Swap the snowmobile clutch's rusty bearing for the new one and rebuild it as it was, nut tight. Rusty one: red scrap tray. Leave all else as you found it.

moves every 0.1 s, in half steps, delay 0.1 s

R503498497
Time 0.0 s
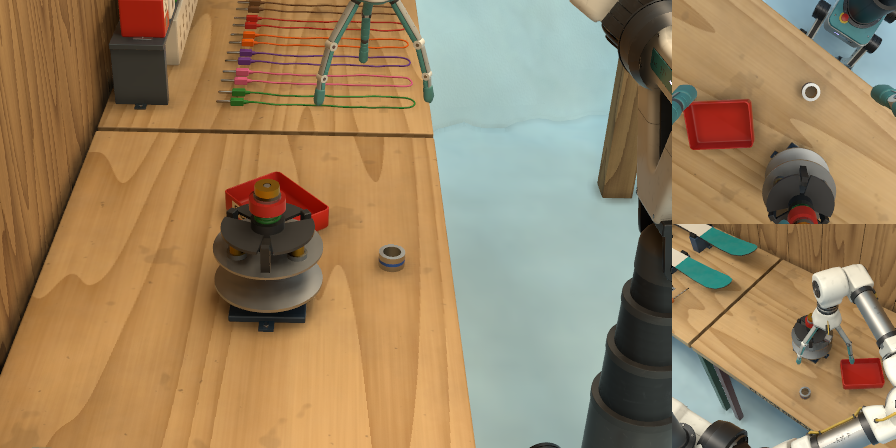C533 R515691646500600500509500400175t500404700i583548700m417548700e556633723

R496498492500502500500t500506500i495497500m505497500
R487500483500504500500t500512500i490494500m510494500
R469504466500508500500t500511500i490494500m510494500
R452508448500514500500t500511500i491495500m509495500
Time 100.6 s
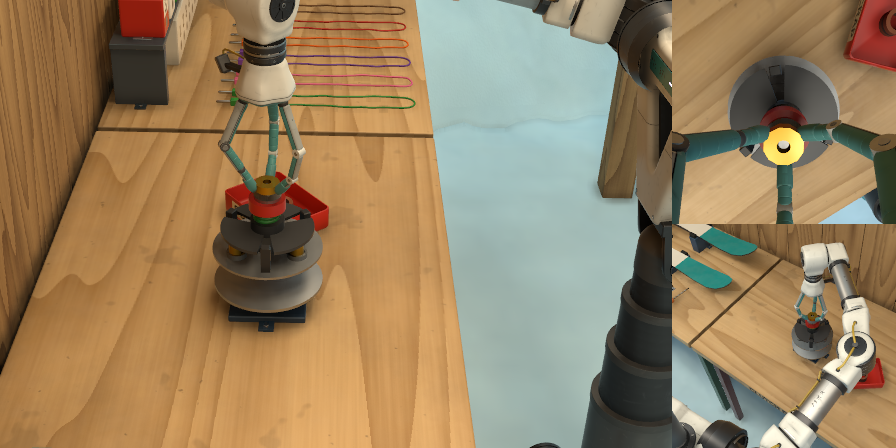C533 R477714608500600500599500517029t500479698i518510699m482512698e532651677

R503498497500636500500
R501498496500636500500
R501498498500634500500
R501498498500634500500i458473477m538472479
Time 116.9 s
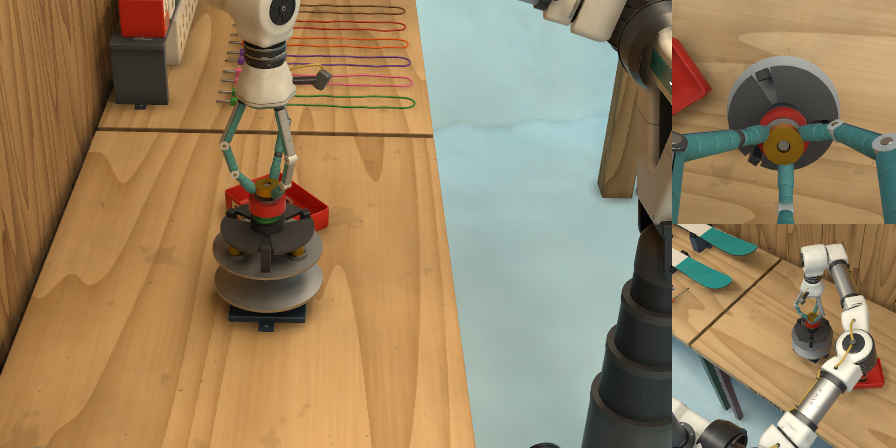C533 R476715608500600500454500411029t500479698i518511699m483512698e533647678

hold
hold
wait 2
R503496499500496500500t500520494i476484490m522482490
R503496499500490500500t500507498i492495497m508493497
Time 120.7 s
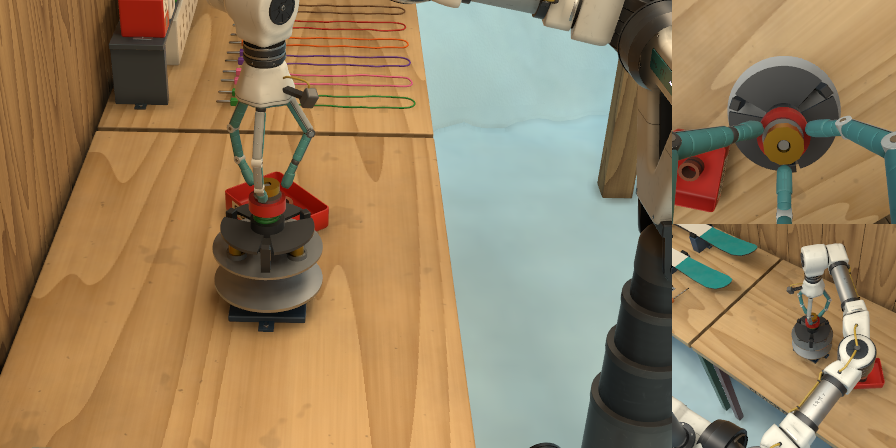C533 R477715608500600500412500452046t500471699i526515699m475515700e531655678

hold
hold
hold
R503498497500506500500t500502500i498499500m503498499
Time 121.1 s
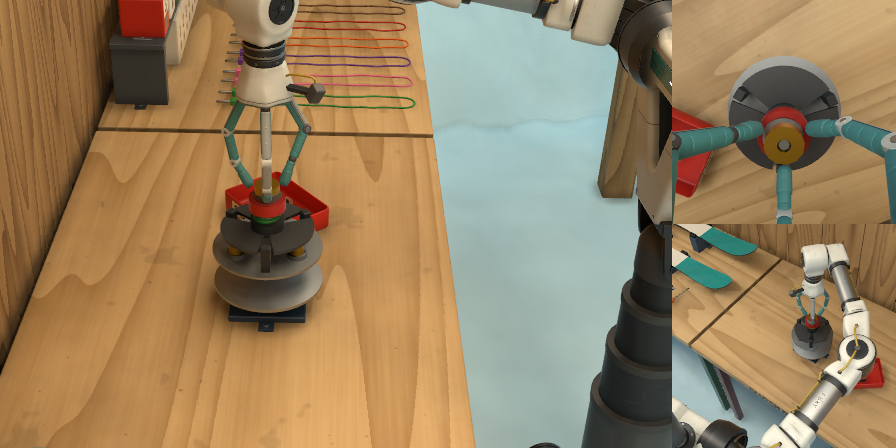C533 R476715608500600500417500445046t500471699i526515699m475515700e531655678

R503498497500514500500t500504500i493496500m505497499
R503498497500532500500t500504500i492495500m504497500
R503498499500554500500t500504500i496498500m503498500
R503498499502588501500t500504500i501501500m503498500
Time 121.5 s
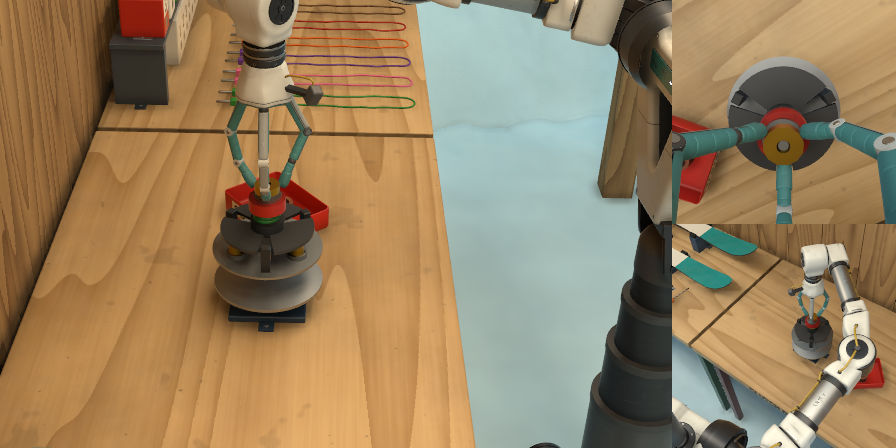C533 R477715608500600500409500459035t500476699i521511700m479512699e531655678

R502498501502614501500t500500501i498500500m501499500
R503498499500632500500t500513496i482490494m516489494
R503496497500638500500t500526490i467481486m531481486
R503496497500640500500t500530488i463479482m535480483
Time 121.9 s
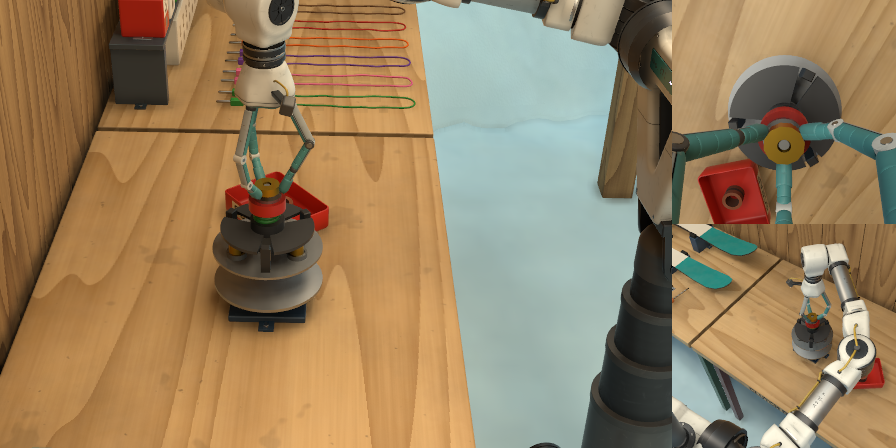C533 R477715608501600500404501528030t500478699i519511699m482510698e531655678

R503496497499640502500t500525491i468481486m531483487e501492503
R501496496499640502500t500528489i463478482m536481483
R501496498500640500500t500532487i458474478m541478479
R501496498500640500500t500536484i454472474m545476475
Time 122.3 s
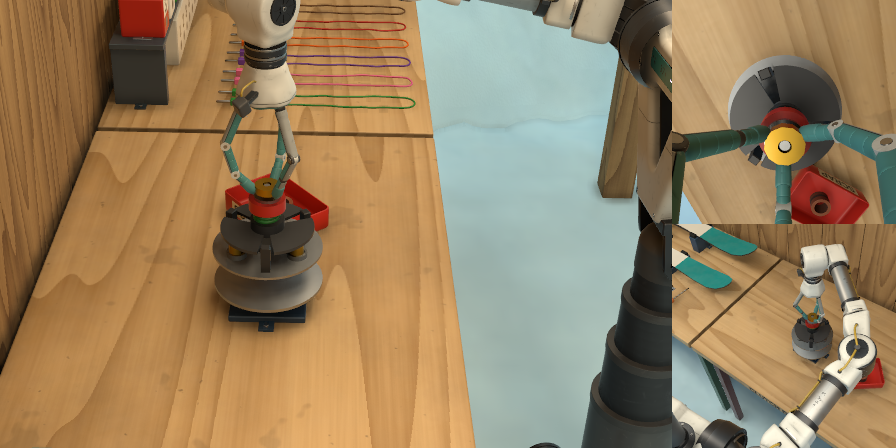C533 R477715608500600500455500589029t500479698i518511699m482510698e531654678

R501496498500642500500
R501494498500642500500t500535485i454471474m546476476
R500494500500642500500m546476475
R502494501500640500500
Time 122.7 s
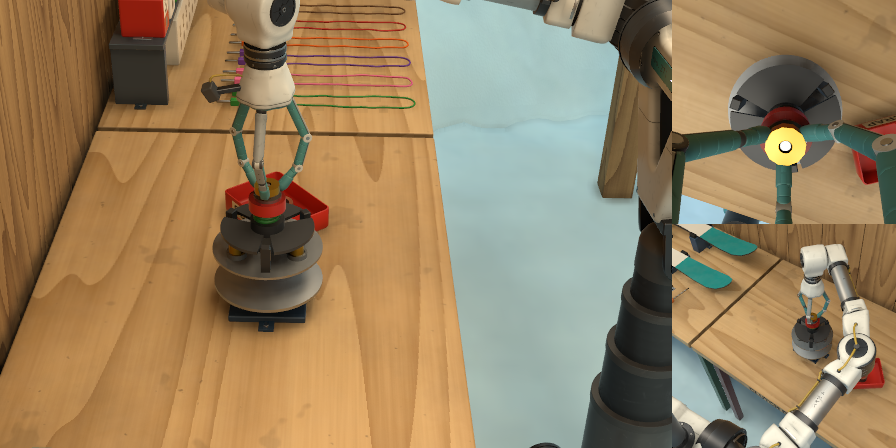C533 R477715608500600500535500594029t500480698i519512699m482510698e531653678

R502494501500640500500
R502494501500640500500
R502494501500640500500e503490499
R504494501500642500500
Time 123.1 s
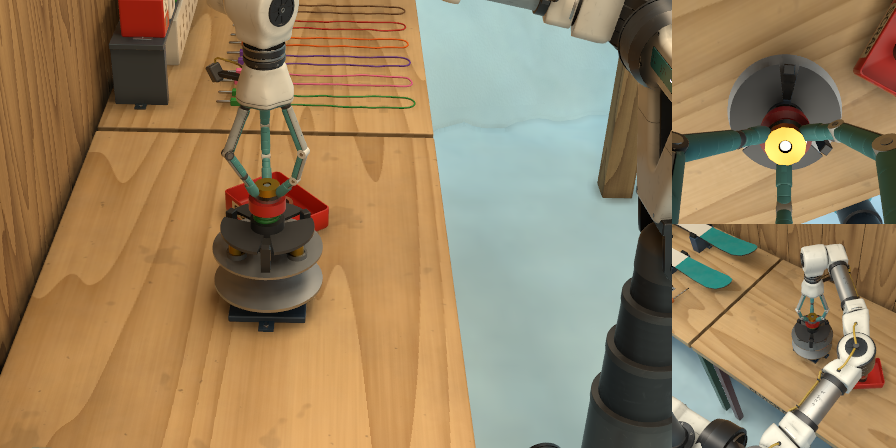C533 R476715608500600500592500539029t500480698i519511699m483510698e531652678

R504494501500642500500
R504494501500642500500
R504494499502640501500
R504494499502640501500
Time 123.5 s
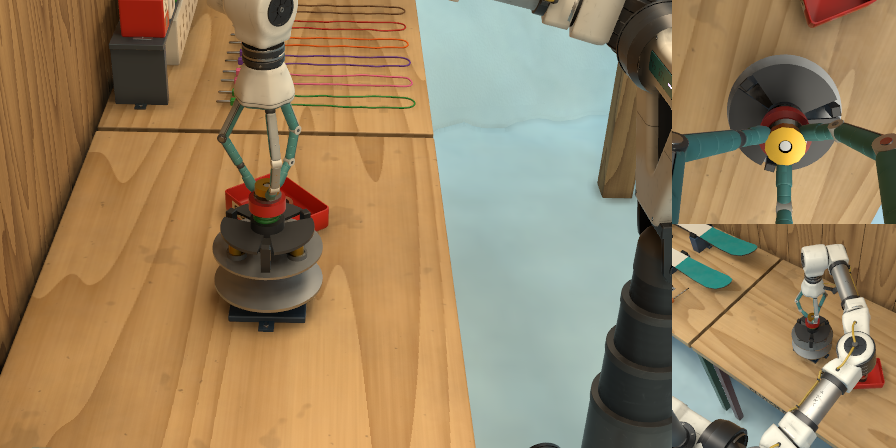C533 R476715608500600500591500458029t500480698i519511699m483510698e532651678

R504494499500640500500
R506494500500640500500i453471473m546477476
R506494500500640500500
R505496497502640501500
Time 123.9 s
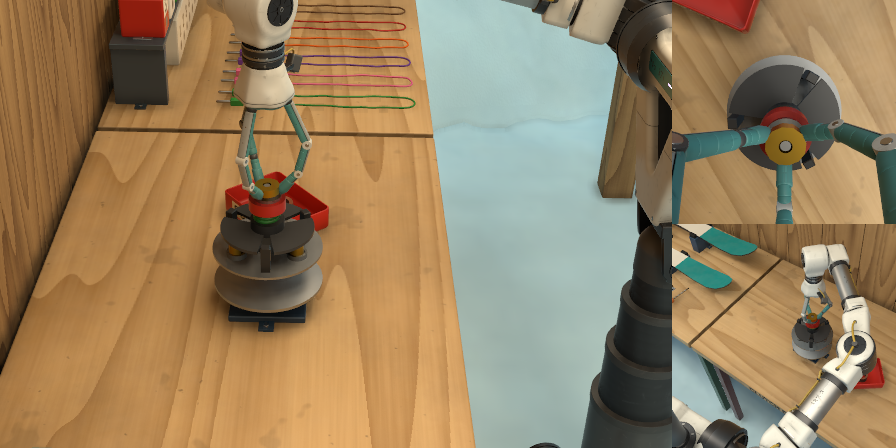C533 R476715608500600500532500405029t500480698i519511699m483511698e532650678

R505494497502638501500
R506494496500618500500
R506494496500594500500t500531488i457474477m541479480
R506494496500558500500t500527490i461476480m537482483
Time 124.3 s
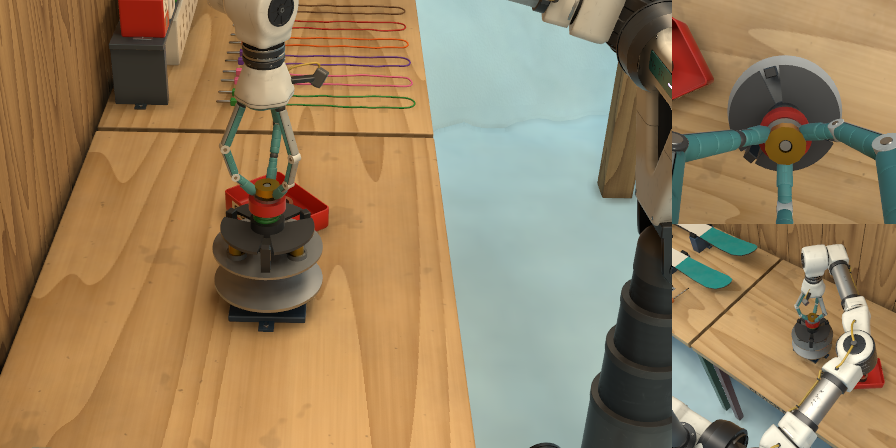C533 R476715608500600500462500408029t500480698i519511699m483511698e532649678

Rt500531487i456473476m541479479
Rt500535485i452471472m546477475
Rm546477476
hold
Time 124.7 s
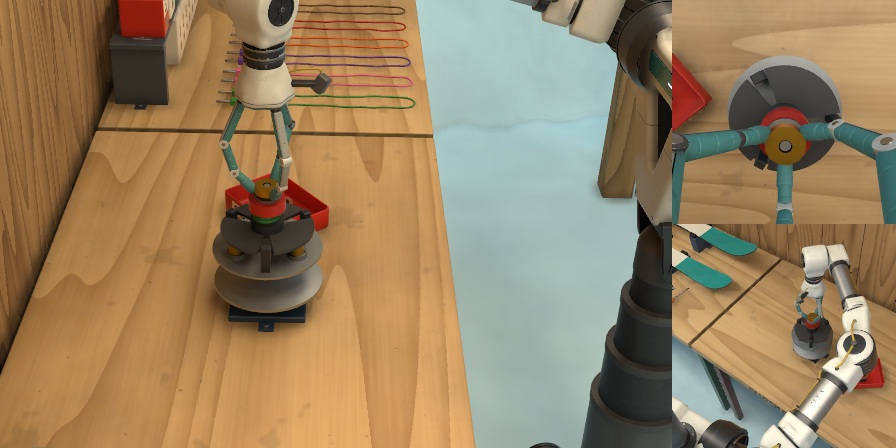C533 R476716608500600500450500413029t500480698i519511699m483511698e532648678

Ri453472473
R504494495500496500500t500518494i474485490m524488491
R504494495500492500500t500501500i500500501m500500501
R504494495500482500500t500499500i501500500m499500500
R504496495502464501500t500499500i501500500m500501500
R503498497502436501500t500499499i502500499m500501499
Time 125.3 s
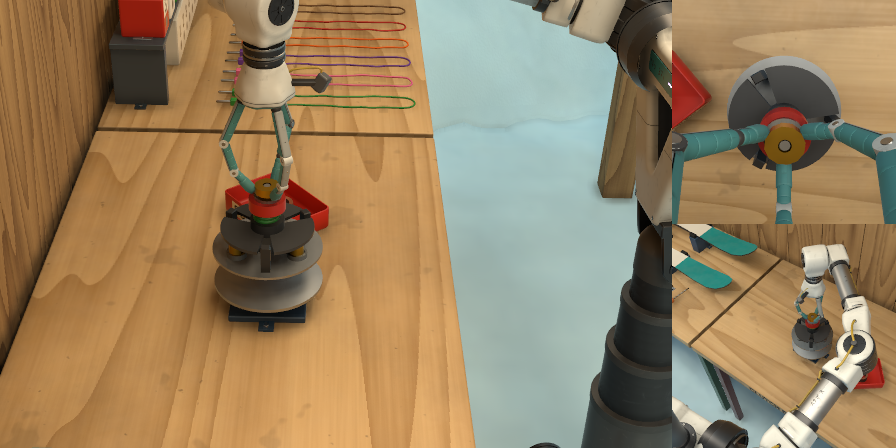C533 R476715608500600500455500411034t500477698i520512700m480511699e532648678

R503498497500404500500t500499499i502501499m500502499
R503498499500378500500t500497500i503502500m499503499
R502498501500366500500m498502500e499504502
R502498501500360500500
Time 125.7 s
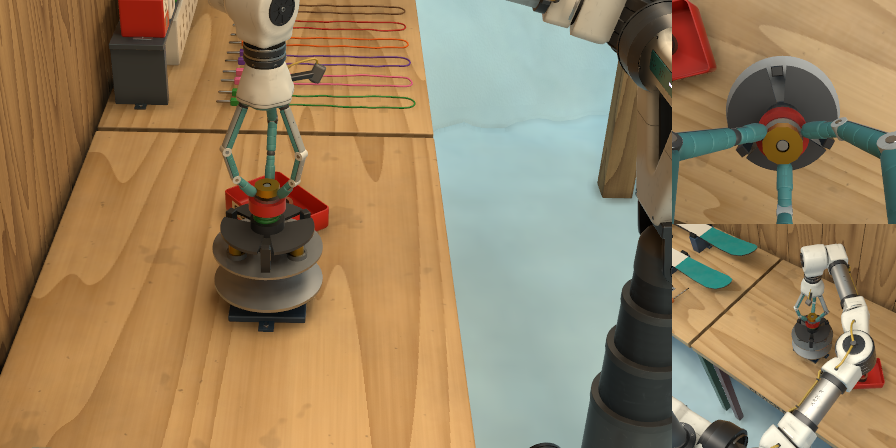C533 R477715608500600500510500401039t500474698i523513699m479514698e532649677

R503498499499360502500i502501500m498500500
R503498497499358502500t500499501m497500501
R503498499499360502500t500498501
R503498499502358501500t500498501m498501501
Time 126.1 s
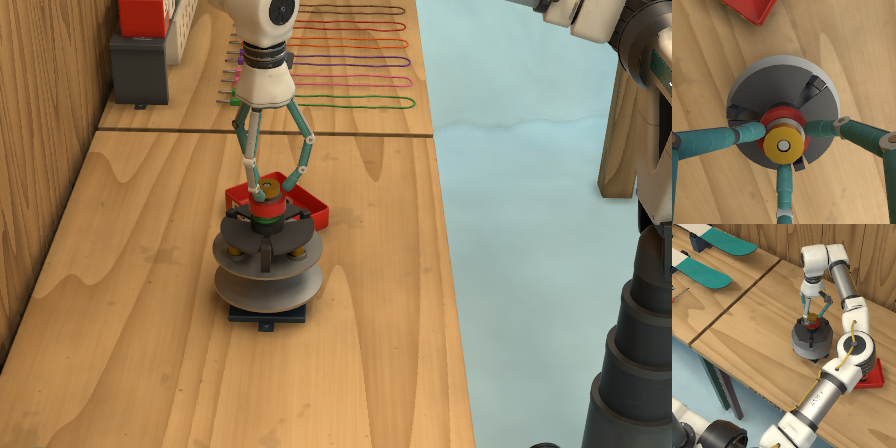C533 R476715608500600499580500440043t500472699i525514699m476514699e532650678

R503498499502360501500
R503498497500358500500
R503498499500360500500
R503498499500358500500
